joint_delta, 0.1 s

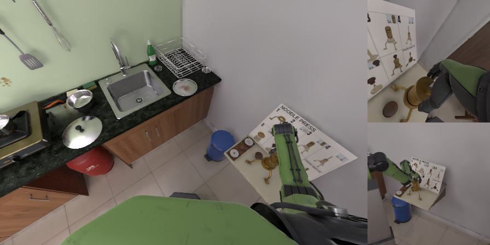R joints 13 31 71 -103 117, 386 -487 195, 2 4 -100, -64 -77 -5, 74, tips 15 2 124, 24 91 125, 6 91 126, -10 40 63. Torso joints 936. Base. Camera 119 4 918, 54 4 -84, 7 -100 0

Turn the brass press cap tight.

R405526616610326499t500500500i501500500m500500500r500500503 B500500500
